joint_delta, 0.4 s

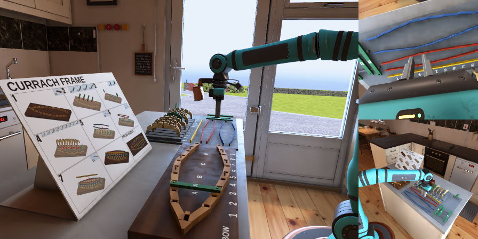R joints 28 -2 103 0 79 -25, 566 -265 83, 0 1 -100, 5 100 1, 21. Camera 573 828 309, 15 -96 -23, -99 -16 3

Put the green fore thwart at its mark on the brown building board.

R593554455495490407500
